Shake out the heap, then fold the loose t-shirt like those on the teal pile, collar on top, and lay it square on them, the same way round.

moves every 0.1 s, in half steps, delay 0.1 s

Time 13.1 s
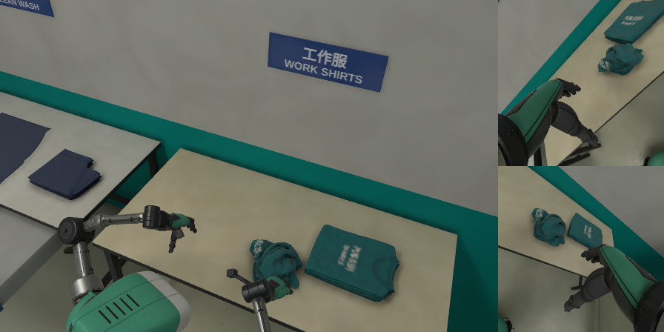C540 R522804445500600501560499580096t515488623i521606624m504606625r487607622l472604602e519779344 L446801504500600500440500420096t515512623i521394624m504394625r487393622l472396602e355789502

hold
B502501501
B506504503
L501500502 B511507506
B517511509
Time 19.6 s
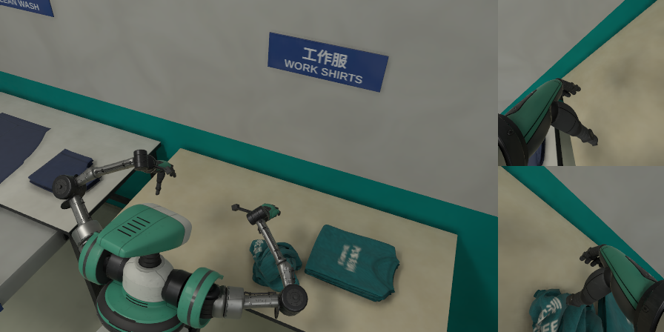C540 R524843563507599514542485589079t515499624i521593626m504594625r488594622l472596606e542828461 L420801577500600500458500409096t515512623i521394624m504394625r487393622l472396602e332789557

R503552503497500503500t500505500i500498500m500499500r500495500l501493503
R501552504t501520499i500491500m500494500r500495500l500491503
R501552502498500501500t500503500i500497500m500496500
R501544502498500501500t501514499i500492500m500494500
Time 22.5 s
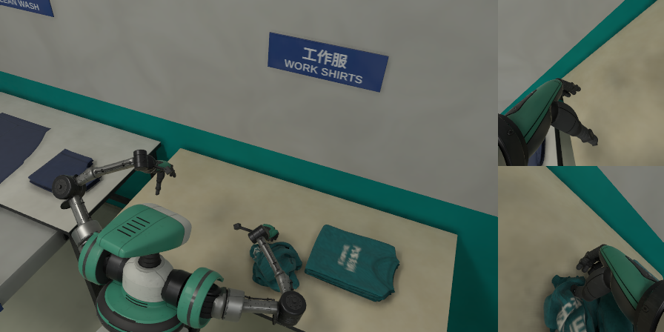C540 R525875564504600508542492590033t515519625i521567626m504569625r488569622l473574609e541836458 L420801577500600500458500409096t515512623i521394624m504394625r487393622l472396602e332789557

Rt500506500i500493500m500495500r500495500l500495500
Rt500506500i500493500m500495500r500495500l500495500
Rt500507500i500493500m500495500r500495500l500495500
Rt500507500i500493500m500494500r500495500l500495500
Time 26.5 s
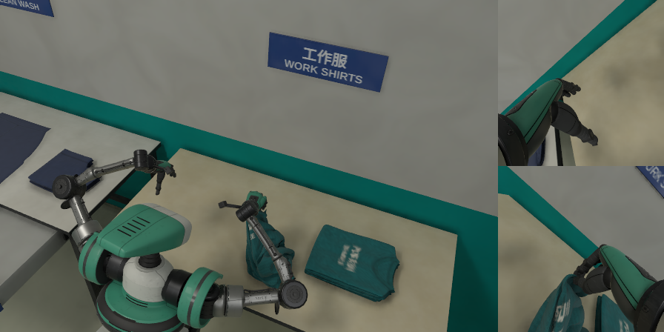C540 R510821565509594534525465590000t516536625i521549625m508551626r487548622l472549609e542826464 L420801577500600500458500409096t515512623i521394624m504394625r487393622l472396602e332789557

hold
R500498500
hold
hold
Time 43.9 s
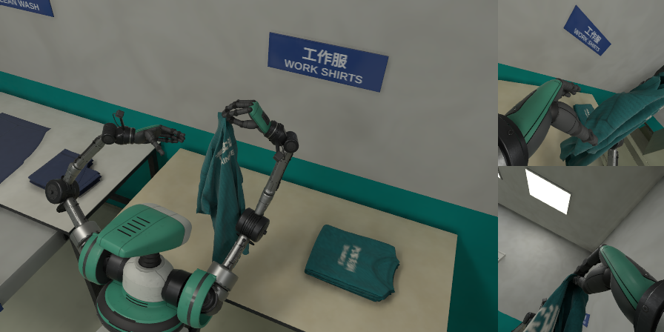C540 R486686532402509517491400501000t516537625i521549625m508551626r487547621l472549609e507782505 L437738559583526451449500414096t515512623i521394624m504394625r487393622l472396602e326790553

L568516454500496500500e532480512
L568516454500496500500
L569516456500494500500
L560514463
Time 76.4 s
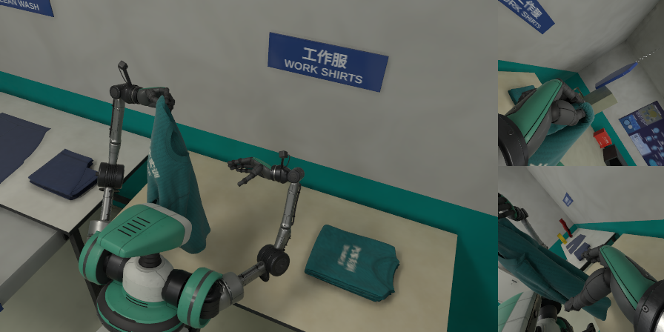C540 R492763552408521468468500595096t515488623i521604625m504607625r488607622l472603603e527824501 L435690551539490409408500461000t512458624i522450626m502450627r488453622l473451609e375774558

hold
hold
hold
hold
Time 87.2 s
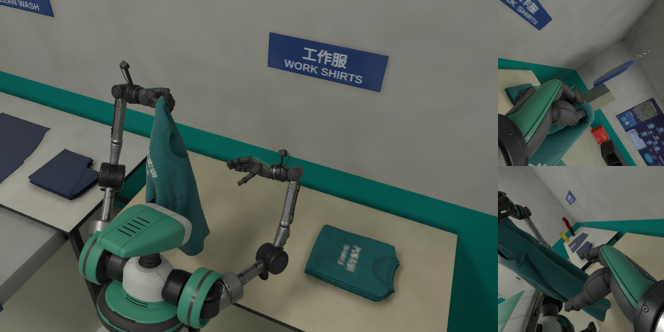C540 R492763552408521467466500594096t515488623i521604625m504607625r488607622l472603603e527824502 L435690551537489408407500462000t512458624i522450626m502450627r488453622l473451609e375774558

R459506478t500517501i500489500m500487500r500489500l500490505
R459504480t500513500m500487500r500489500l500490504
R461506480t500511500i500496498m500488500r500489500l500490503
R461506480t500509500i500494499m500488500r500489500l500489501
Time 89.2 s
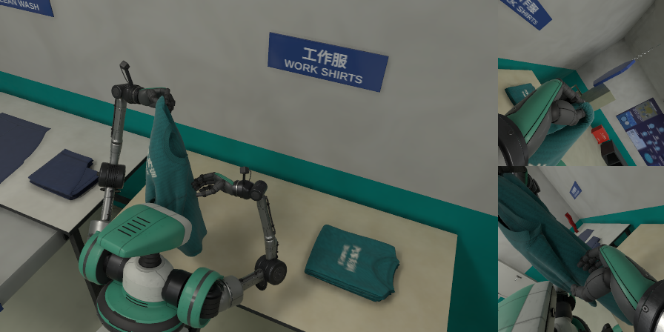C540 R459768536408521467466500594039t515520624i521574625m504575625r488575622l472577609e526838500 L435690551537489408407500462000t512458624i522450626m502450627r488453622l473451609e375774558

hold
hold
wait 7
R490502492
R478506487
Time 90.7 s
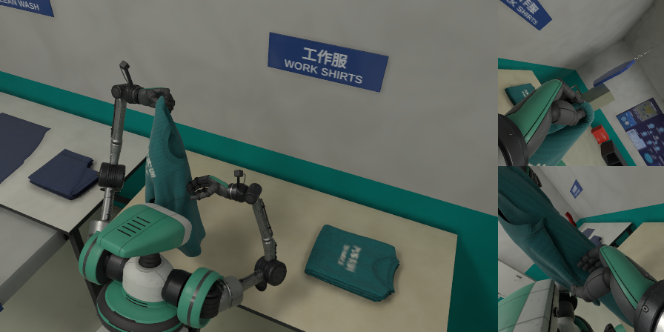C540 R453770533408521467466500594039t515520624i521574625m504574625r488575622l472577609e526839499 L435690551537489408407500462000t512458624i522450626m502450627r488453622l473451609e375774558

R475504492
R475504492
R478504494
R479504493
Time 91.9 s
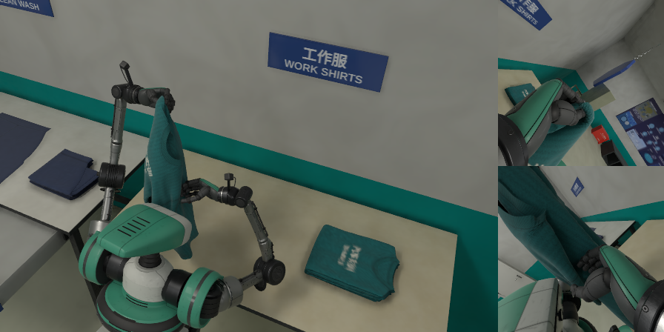C540 R446771531408521467466500594039t515520624i521574625m504574625r488575622l472577609e525840500 L435690551537489408407500462000t512458624i522450626m502450627r488453622l473451609e375774558

hold
hold
hold
hold
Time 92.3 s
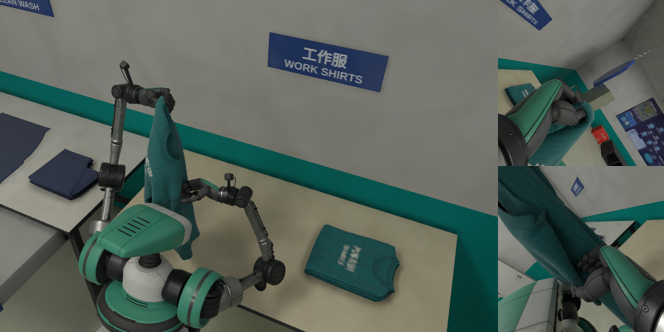C540 R446771531408521467466500594039t515520624i521574625m504574625r488575622l472577609e525840500 L435690551537489408407500462000t512458624i522450626m502450627r488453622l473451609e375774558

hold
hold
hold
hold
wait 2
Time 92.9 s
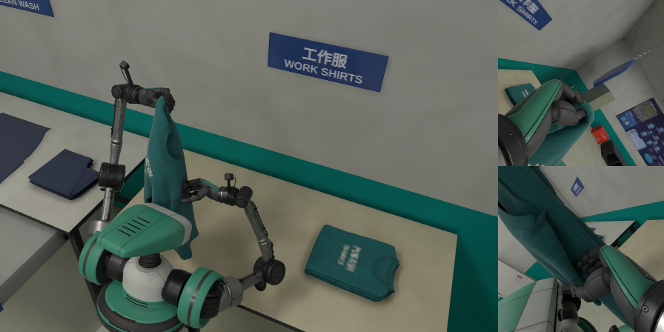C540 R446771531408521467466500594039t515520624i521574625m504574625r488575622l472577609e525840500 L435690551537489408407500462000t512458624i522450626m502450627r488453622l473451609e375774558

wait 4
R491500498
R484502496
R479504493
R481504493
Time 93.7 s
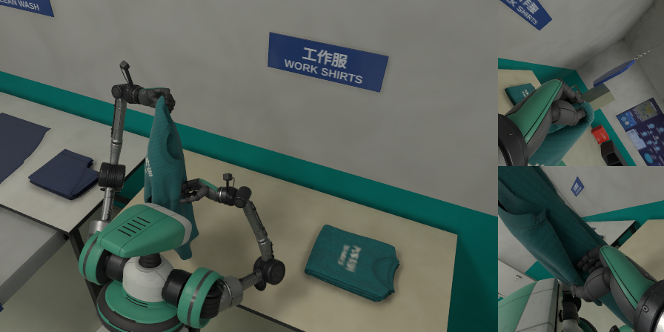C540 R444771530408521467466500594039t515520624i521574625m504574625r488575622l472577609e525840501 L435690551537489408407500462000t512458624i522450626m502450627r488453622l473451609e375774558

R482502495
R482502495
R489502497
hold
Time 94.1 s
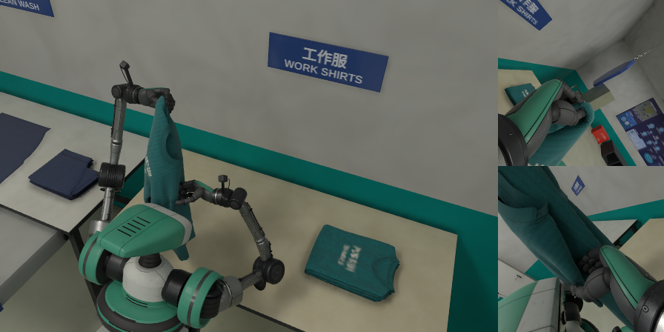C540 R440772529408521467466500594039t515520624i521574625m504574625r488575622l472577609e524840501 L435690551537489408407500462000t512458624i522450626m502450627r488453622l473451609e375774558

hold
hold
hold
hold
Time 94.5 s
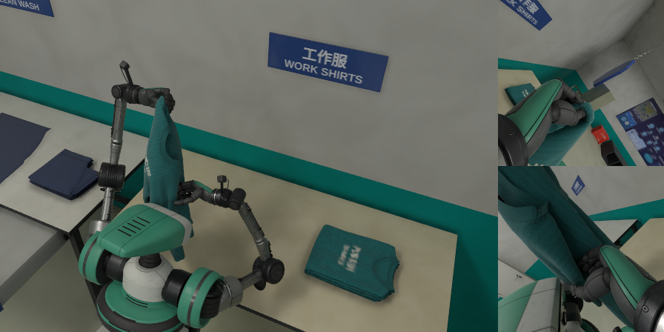C540 R440772529408521467466500594039t515520624i521574625m504574625r488575622l472577609e524840501 L435690551537489408407500462000t512458624i522450626m502450627r488453622l473451609e375774558

hold
hold
hold
hold
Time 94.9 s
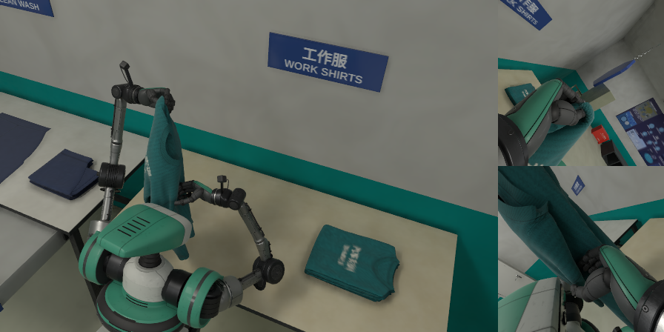C540 R440772529408521467466500594039t515520624i521574625m504574625r488575622l472577609e524840501 L435690551537489408407500462000t512458624i522450626m502450627r488453622l473451609e375774558

hold
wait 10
Ri500499500m500499500r500498500l500499500
Rt500504500i500495500m500495500r500494500l500495500
hold
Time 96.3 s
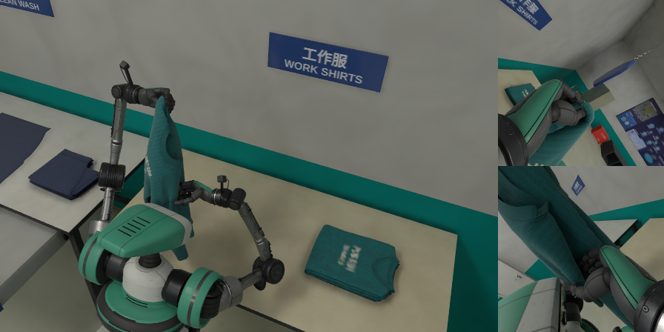C540 R440772529408521467466500594038t515520624i521573625m504573625r488574622l472576609e524840501 L435690551537489408407500462000t512458624i522450626m502450627r488453622l473451609e375774558

Ri500495500m500495500r500494500l500495500
Rt500503500i500495500m500495500r500494500l500495500
Rt500503500i500495500m500495500r500494500l500495500
Ri500495500m500495500r500494500l500495500
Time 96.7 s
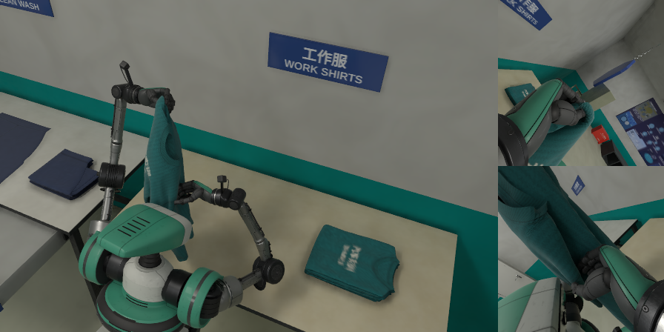C540 R440772529408521467466500594027t515524624i521566626m504566625r488566622l472569609e524840501 L435690551537489408407500462000t512458624i522450626m502450627r488453622l473451609e375774558

Rt499503500i500495500m500495500r500494500l500495500
Rt499503500i500494500m500495500r500494500l500495500
Rt500504500i500494500m500495500r500494500l500494500
Rt500504500i500494500m500495500r500494500l500494500
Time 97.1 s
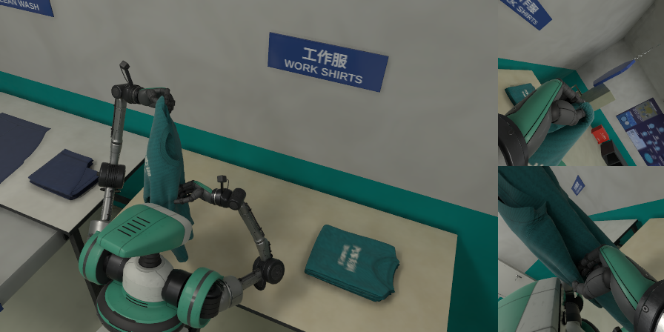C540 R440772529408521467466500594017t515528624i521560626m504560625r488558622l472563609e524840501 L435690551537489408407500462000t512458624i522450626m502450627r488453622l473451609e375774558

Rt500504500i500494500m500495500r500494500l501494500
Rt500504500i500494500m500495500r500494499l501494500
Rt500504500i500494499m500495500r500494499l500494500
Rt500505500i500493498m500495500r500495500l500495500
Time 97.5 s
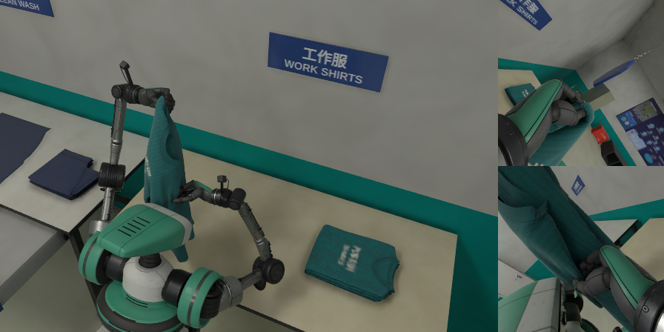C540 R440772529408521467466500594006t515533624i521553626m504554625r488551622l473555609e524840501 L435690551537489408407500462000t512458624i522450626m502450627r488453622l473451609e375774558

Rt500505500m500495500l500495500
Rt500505500m500495500
Rt500506500
Rt500507499
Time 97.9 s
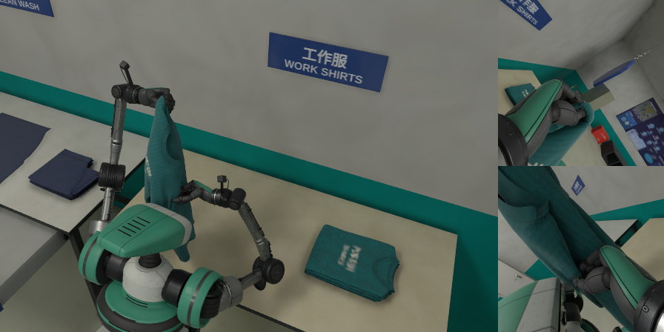C540 R440772529408521467466500594000t515535625i521550625m504549626r488547622l472550610e524840501 L435690551537489408407500462000t512458624i522450626m502450627r488453622l473451609e375774558

Ri499498499
Rt502523491i498489496m501492496
Rt505537481i498481491m501488493
Rt507544474i498476487m501486491
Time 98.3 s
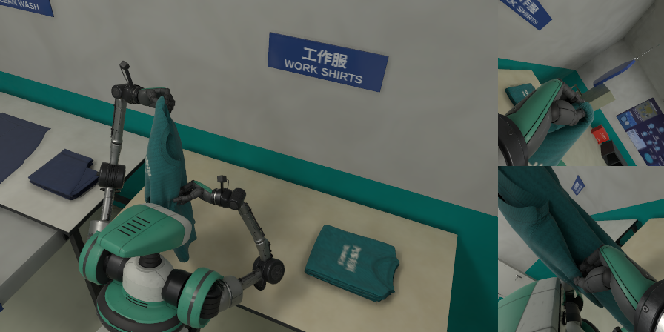C540 R440772529408521467466500594000t514537625i520550625m505548626r488547622l472549609e524840501 L435690551537489408407500462000t512458624i522450626m502450627r488453622l473451609e375774558

hold
Ri498477488
Rm501486492
Rt507541476
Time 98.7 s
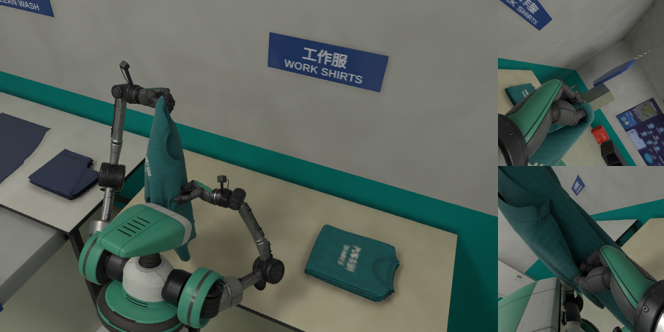C540 R440772529408521467466500594000t514539624i521550625m504548626r488547622l472549609e524840501 L435690551537489408407500462000t512458624i522450626m502450627r488453622l473451609e375774558

hold
hold
hold
hold
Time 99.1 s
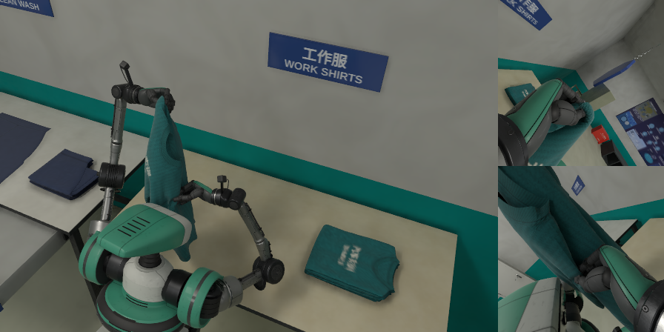C540 R440772529408521467466500594000t514540624i521550625m503548626r488547622l472549609e524840501 L435690551537489408407500462000t512458624i522450626m502450627r488453622l473451609e375774558

hold
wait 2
R498498499 L499496498
R497488497e501486496 L496488495e494486493
R496476495e499472490 L495474491502500499500e493472489
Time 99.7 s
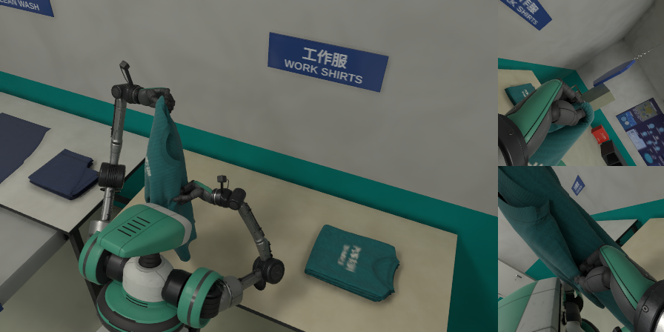C540 R440772529408521467466500594000t514540624i521550625m503548626r488547622l472549609e524840501 L435690551537489408407500462000t512458624i522450626m502450627r488453622l473451609e375774558

R498462492502500499500e495460483 L495460489e494458487
R498452492e491452484 L497452488e499448482
R499444496e491446488 L498444492e504434468
R500452500e492450488 L500452500500500500500e503440472
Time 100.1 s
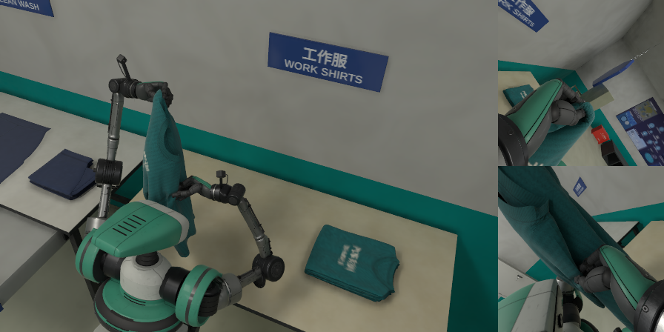C540 R439765528408521467466499594000t514540624i521550625m503548626r488547622l472549609e523832499 L434682548537490408407501462000t512458624i522450626m502450627r488453622l473451609e374765554

R501458502e492456486 L501458502e500448479
R500462500e492458486 L501460504e501450481
R498458501e492456486 L501456502e502446477
R500458500e492456486 L499456498e500446479
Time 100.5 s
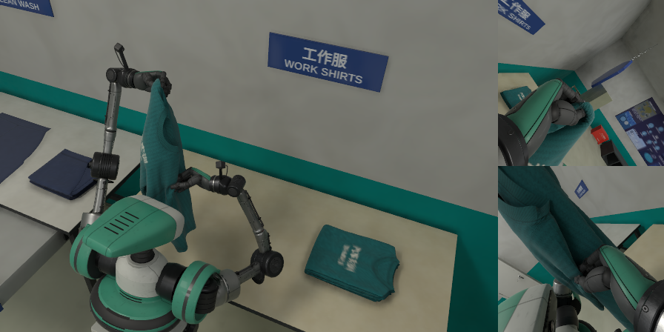C540 R439755528408521467466499594000t514540624i521550625m503548626r488547622l472549609e522822496 L434672549537490408407501463000t512458624i522450626m502450627r488453622l473451609e375753549

R500460500e494458485 L499460498e498452484
R500462500e494458485 L501462502e501452481
R501462502e494458487 L501462504e504448478
R501462502e493460489 L503460503e503446474
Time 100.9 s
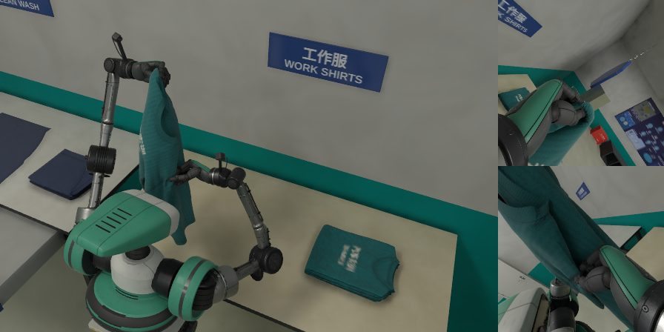C540 R439746528408521467466499594000t514540624i521550625m503548626r488547622l472549609e520813493 L434663549537490408407501462000t512458624i522450626m502450627r488453622l473451609e375742544

R500460500e493458489 L501460502e505442472
R500460500e495458489 L501460502e506440469
R501460502e495458489 L501458502e508436462
R502462501e494458487 L501462504498500501500e504444476
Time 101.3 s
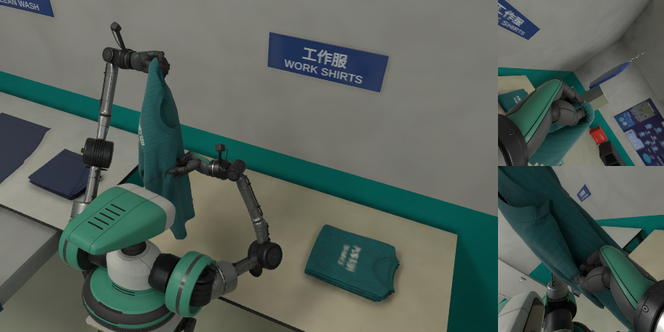C540 R439738529408521467466499594000t514540624i521550625m503548626r488547622l472549609e519804491 L435655549537490408407501463000t512458624i522450626m502450627r488453622l473451609e376730538

R502470501e496466485 L503470503e494474514
R501484504498500501500e497480488 L502484508e493492521
Re499492496 L500496508e498496507
Le501498498
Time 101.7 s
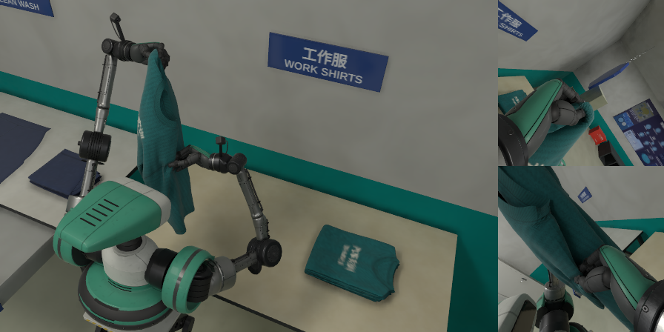C540 R440731529408521467466500594000t514540624i521550625m503548626r488547622l472549609e518797488 L435649550537490408407500463000t512458624i522450626m502450627r488453622l473451609e375723538

hold
L500496494
hold
R499498498
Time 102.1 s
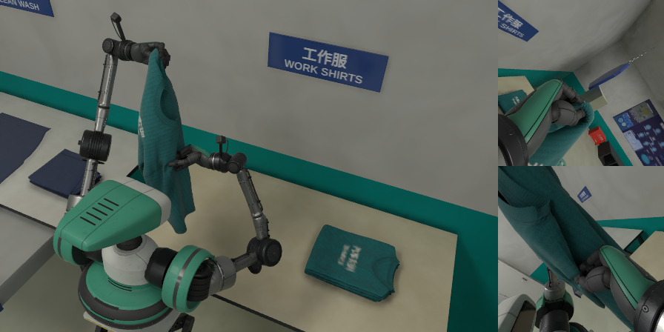C540 R440732529408521466466500594000t514540624i521550625m503548626r488547622l472549609e518797488 L435649551537490408407500462000t512458624i522450626m502450627r488453622l473451609e376723538

hold
hold
hold
hold
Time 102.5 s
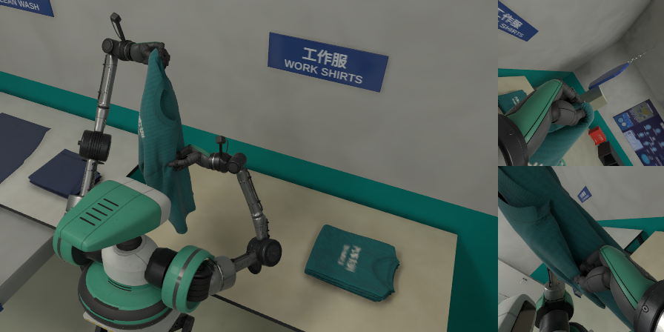C540 R440732529408521466466500594000t514540624i521550625m503548626r488547622l472549609e518797488 L435649551537490408407500462000t512458624i522450626m502450627r488453622l473451609e376723538

hold
hold
hold
hold
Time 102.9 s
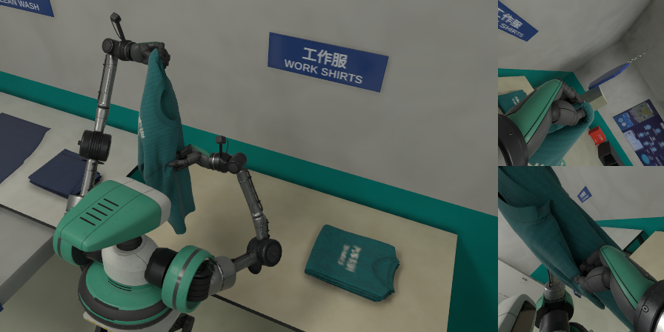C540 R440732529408521466466500594000t514540624i521550625m503548626r488547622l472549609e518797488 L435649551537490408407500462000t512458624i522450626m502450627r488453622l473451609e376723538

hold
hold
hold
hold
hold
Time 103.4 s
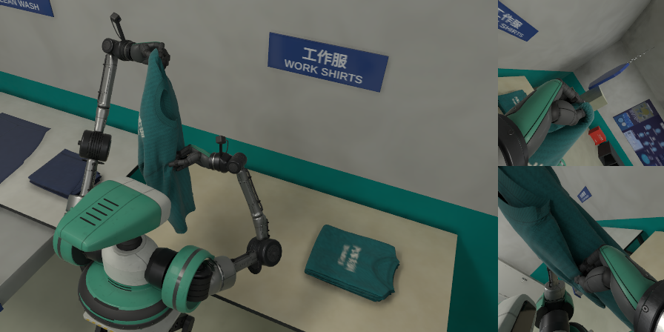C540 R440732529408521466466500594000t514540624i521550625m503548626r488547622l472549609e518797488 L435649551537490408407500462000t512458624i522450626m502450627r488453622l473451609e376723538

hold
hold
hold
hold
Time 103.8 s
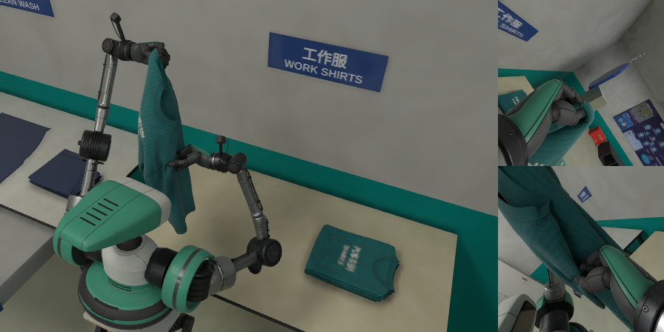C540 R440732529408521466466500594000t514540624i521550625m503548626r488547622l472549609e518797488 L435649551537490408407500462000t512458624i522450626m502450627r488453622l473451609e376723538

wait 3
R502500499500502500500
R512502499502506499500 L494506502502492501500
R524506496506510498500 L492514500504484501500
R531508498508514498500 L488522503506478500500
R533508499508516500500 L486526504506476498500
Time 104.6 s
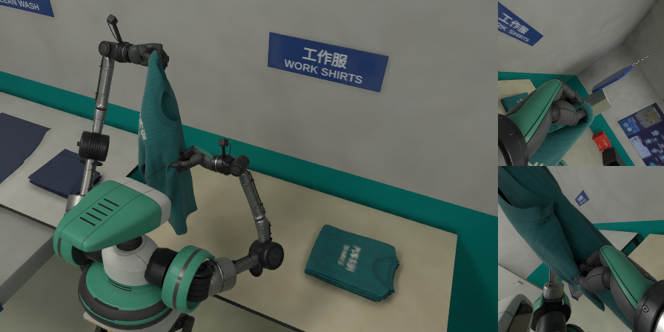C540 R443733529407522472471498596000t514540624i521550625m503548626r488547622l472549609e519798486 L434651551544492411410501456000t512458624i522450626m502450627r488453622l473451609e371729544

R536506496510516499500 L485528500506474500500
R538506496510516497500 L489528499506474500500
R538506496510516497500 L489528497508474500500
R536506496510516499500 L489528499508474500500
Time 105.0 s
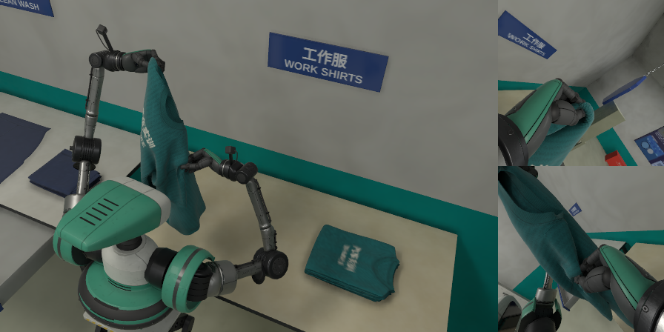C540 R451734529404525485483492598000t514540624i521550625m503548626r488547622l472549609e523800479 L432657552560496420421504439000t512458624i522450626m502450627r488453622l473451609e360739552

R537506498510516499500 L488530501508474500500
R535506499510516499500 L489530499508474500500
R535500499509518493500 L490526503511476503500
R539488500508518485500 L487514512519478509500
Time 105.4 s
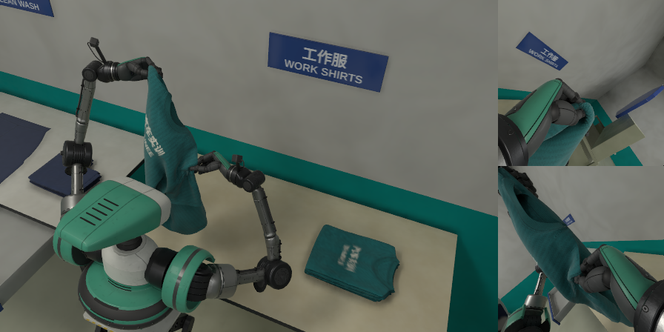C540 R459736529403526499494484599000t514540624i521550625m503548626r488547622l472549609e526803472 L431664552575500433434508426000t512458624i522450626m502450627r488453622l473451609e350746555

R542480501510518476500 L487506520527482515500e485476483
R542476501512518474500 L489504522529484517500
R542474501512520474500 L489506522528484517500
R540474503510520475500 L489508522527482515500
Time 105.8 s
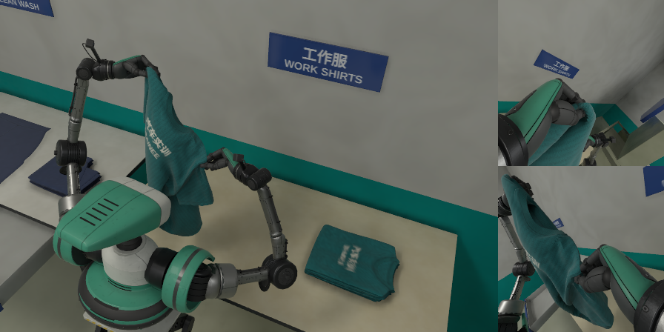C540 R468732530410541514504477597000t514540624i521550625m503548626r488547622l472549609e529797468 L428667557582519446443517420000t512458624i522450626m502450627r488453622l473451609e346743552

R538474504510520475500 L489508520529482515500
R538472504512520474500 L491510519529482517500
R536472503512520474500 L493512519528482517500
R536470505510520475500 L495514518528482517500
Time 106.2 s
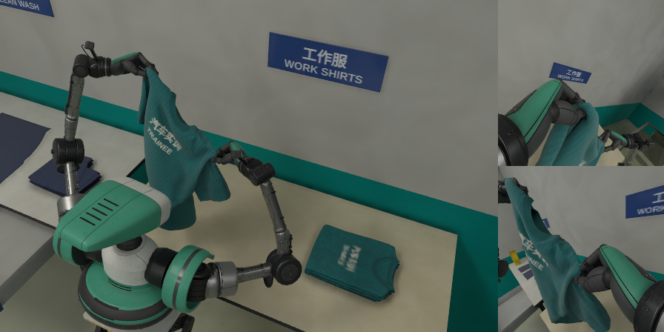C540 R477727531422556530513468594000t514540624i521550625m503548626r488547622l472549609e532788466 L427670562584539463451528418000t512458624i522450626m502450627r488453622l473451609e345739550

R535470505510518475500 L495514518529484515500
R535468505512518474500 L494516516529484515500
R533468506512520474500 L496518516528482517500
R531466506512520474500 L498518515528482517500
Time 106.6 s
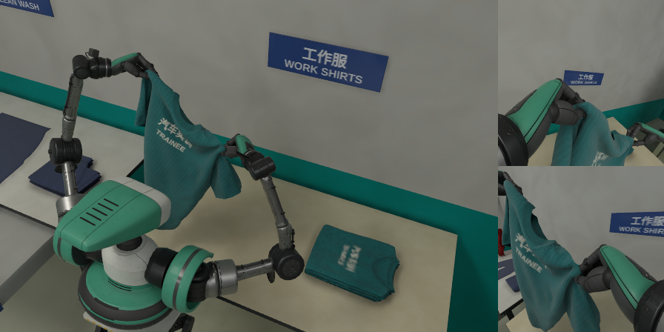C540 R485721533439566544519458589000t514540624i521550625m503548626r488547622l472549609e534779465 L426674567582554483457540419000t512457624i522450626m502450627r488453622l473451609e344737548

R529466507512520474500 L500518515529484517500
R529466509510520475500 L502520514529484517500
R528466511510520475500 L502522514529482515500
R526466512512520474500 L504522514527482515500
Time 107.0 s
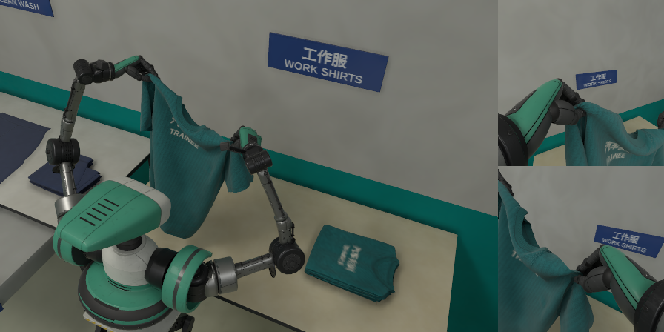C540 R492714535459572556522449583000t514540624i521550626m503548626r488547622l472549609e533771465 L426679571576565505461551423000t513457624i522450626m502450627r488453622l473451609e342737547

R525466510512520474500 L503524512528484517500e484500494
R525464510512520474500 L505524511528484517500
R524464510512518474500 L507526511529482517500
R522464513512518474500 L509528510529482515500
